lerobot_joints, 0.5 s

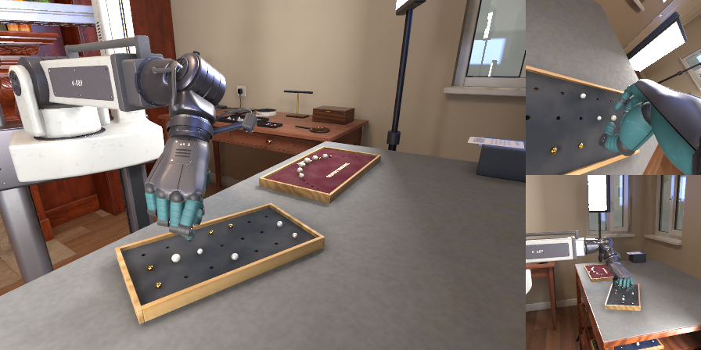R joints -18 91 20 -32 -75 56, 607 91 47, -8 -6 -100, 81 -59 -3, 10, tips 18 27 104, 18 68 105, 7 36 87, -9 31 78, -18 33 70. Torso joints 601. Camera 998 -50 282, -77 53 -34, 57 82 -2
{"j1.pos": -18.1, "j2.pos": 91.1, "j3.pos": 19.7, "j4.pos": -32.0, "j5.pos": -74.7, "j6.pos": 56.2, "grip.pos": 11, "thumb_x.pos": 18.0, "thumb_y.pos": 26.9, "thumb_z.pos": 104.1, "index_x.pos": 17.7, "index_y.pos": 67.9, "index_z.pos": 105.1, "middle_x.pos": 6.7, "middle_y.pos": 35.9, "middle_z.pos": 87.0, "ring_x.pos": -8.7, "ring_y.pos": 31.3, "ring_z.pos": 78.3, "little_x.pos": -18.4, "little_y.pos": 32.6, "little_z.pos": 70.2, "t1.pos": 601.2}

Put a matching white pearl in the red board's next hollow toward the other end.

{"j1.pos": -16.2, "j2.pos": 88.8, "j3.pos": 25.4, "j4.pos": -35.6, "j5.pos": -75.9, "j6.pos": 63.4, "grip.pos": 11, "thumb_x.pos": 17.9, "thumb_y.pos": 26.8, "thumb_z.pos": 104.1, "index_x.pos": 18.4, "index_y.pos": 68.1, "index_z.pos": 105.2, "middle_x.pos": 6.7, "middle_y.pos": 35.9, "middle_z.pos": 87.1, "ring_x.pos": -9.0, "ring_y.pos": 31.4, "ring_z.pos": 77.5, "little_x.pos": -17.8, "little_y.pos": 32.4, "little_z.pos": 70.0, "t1.pos": 601.2}
